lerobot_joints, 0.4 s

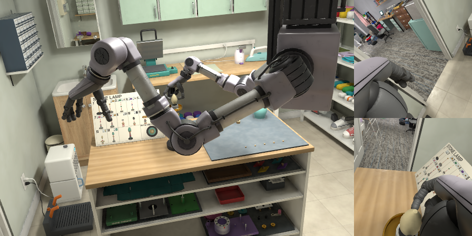R joints 36 23 79 42 -83 3, 635 -356 283, -7 36 -93, 100 7 -5, 23, tips 15 20 108, 23 73 109, 5 44 74, -11 40 66, -27 38 60. L joints 57 26 95 27 -114 3, 592 425 535, 0 0 -100, -100 0 0, 96, tips 15 12 123, 26 -105 124, 5 -106 125, -16 -106 122, -40 -102 103. Torso joints 801. Base. Camera 27 1156 901, 34 -85 -41, -94 -34 -8
{"right_j1.pos": 36.2, "right_j2.pos": 22.7, "right_j3.pos": 79.2, "right_j4.pos": 42.4, "right_j5.pos": -82.9, "right_j6.pos": 2.8, "right_grip.pos": 24, "right_thumb_x.pos": 15.2, "right_thumb_y.pos": 19.8, "right_thumb_z.pos": 108.5, "right_index_x.pos": 23.3, "right_index_y.pos": 72.8, "right_index_z.pos": 109.5, "right_middle_x.pos": 5.0, "right_middle_y.pos": 43.6, "right_middle_z.pos": 74.0, "right_ring_x.pos": -11.3, "right_ring_y.pos": 40.0, "right_ring_z.pos": 66.0, "right_little_x.pos": -27.1, "right_little_y.pos": 37.7, "right_little_z.pos": 59.6, "left_j1.pos": 56.8, "left_j2.pos": 26.4, "left_j3.pos": 95.2, "left_j4.pos": 27.3, "left_j5.pos": -114.4, "left_j6.pos": 2.5, "left_grip.pos": 100, "left_thumb_x.pos": 15.0, "left_thumb_y.pos": 12.0, "left_thumb_z.pos": 123.1, "left_index_x.pos": 25.9, "left_index_y.pos": -105.4, "left_index_z.pos": 124.4, "left_middle_x.pos": 5.0, "left_middle_y.pos": -106.2, "left_middle_z.pos": 125.3, "left_ring_x.pos": -16.1, "left_ring_y.pos": -106.4, "left_ring_z.pos": 121.7, "left_little_x.pos": -39.7, "left_little_y.pos": -102.0, "left_little_z.pos": 103.2, "t1.pos": 800.9, "forward.pos": 0.0, "left.pos": 0.0, "turn_left.pos": 0.0}

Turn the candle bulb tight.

{"right_j1.pos": 54.2, "right_j2.pos": 21.5, "right_j3.pos": 48.5, "right_j4.pos": 52.2, "right_j5.pos": -94.3, "right_j6.pos": -37.1, "right_grip.pos": 17, "right_thumb_x.pos": 15.2, "right_thumb_y.pos": 23.5, "right_thumb_z.pos": 108.5, "right_index_x.pos": 22.0, "right_index_y.pos": 64.9, "right_index_z.pos": 109.5, "right_middle_x.pos": 5.0, "right_middle_y.pos": 43.6, "right_middle_z.pos": 74.1, "right_ring_x.pos": -11.3, "right_ring_y.pos": 39.8, "right_ring_z.pos": 66.0, "right_little_x.pos": -27.1, "right_little_y.pos": 37.8, "right_little_z.pos": 59.4, "left_j1.pos": 56.8, "left_j2.pos": 26.5, "left_j3.pos": 95.3, "left_j4.pos": 27.4, "left_j5.pos": -114.5, "left_j6.pos": 2.6, "left_grip.pos": 100, "left_thumb_x.pos": 15.0, "left_thumb_y.pos": 11.9, "left_thumb_z.pos": 123.1, "left_index_x.pos": 25.9, "left_index_y.pos": -105.4, "left_index_z.pos": 124.4, "left_middle_x.pos": 5.0, "left_middle_y.pos": -106.2, "left_middle_z.pos": 125.3, "left_ring_x.pos": -16.1, "left_ring_y.pos": -106.4, "left_ring_z.pos": 121.7, "left_little_x.pos": -39.7, "left_little_y.pos": -102.0, "left_little_z.pos": 103.2, "t1.pos": 800.7, "forward.pos": 0.0, "left.pos": -0.2, "turn_left.pos": 0.0}
